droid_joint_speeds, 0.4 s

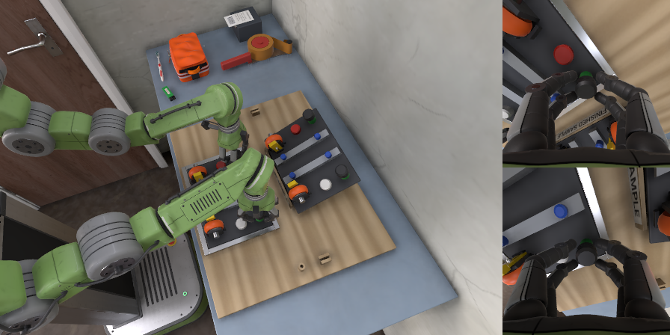R joints -9 -4 85 13 38 -115 71, 540 -123 69, -1 0 -100, 92 -40 -1, 27, tips 18 -21 147, 18 21 147, -18 22 147, -18 -21 147. L joints -13 4 54 47 50 -134 -70, 548 88 71, 0 0 -100, 69 73 0, 27, tips 19 22 146, 18 -21 147, -18 -22 146, -18 22 146. Torso joints 692. Base. Camera 470 -411 856, 12 48 -87, 93 -37 -8

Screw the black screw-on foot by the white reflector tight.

[0.00, -0.02, -0.16, 0.32, 0.10, -0.19, -2.04, 0.79, 0.000, 0.000, 0.000, 0.000, 0.000, 0.000, 0.000, 0.000, 0.000, 0.000, 0.000, 0.000, 0.00, -0.08, 0.31, -0.32, -0.10, 0.15, 2.01, 0.79, 0.000, 0.000, 0.000, 0.000, 0.000, 0.000, 0.000, 0.000, 0.000, 0.000, 0.000, 0.000, -0.010, 0.000, 0.000, 0.000]
